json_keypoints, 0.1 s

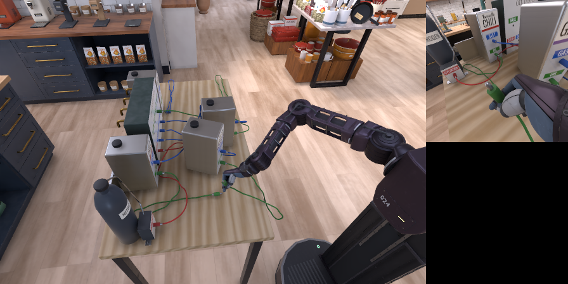R 562 -316 1001, 53 49 -69, 47 -85 -24, 0, tips 8 43 100, 16 33 101, 6 38 52, -9 36 47, -18 35 43. Base. Camera 745 189 1830, -18 -68 -71, -96 27 0
{"arm": {"points": [498.1, -374.1, 1084.2, 557.3, -307.2, 1003.4, 566.6, -324.3, 998.6], "thumb": [7.7, 43.2, 100.3], "index": [15.8, 32.8, 101.1], "middle": [5.8, 38.2, 51.8], "ring": [-8.8, 36.1, 46.9], "little": [-18.3, 35.3, 42.8]}, "base": [0.0, 0.0, 0.000]}

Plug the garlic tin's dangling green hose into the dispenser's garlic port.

{"arm": {"points": [499.6, -373.4, 1081.6, 558.7, -306.5, 1000.8, 568.1, -323.6, 996.0], "thumb": [13.7, 50.2, 97.4], "index": [16.8, 26.8, 98.1], "middle": [5.8, 38.3, 52.1], "ring": [-8.9, 36.3, 46.6], "little": [-17.9, 35.1, 43.0]}, "base": [-0.1, -0.1, 0.000]}
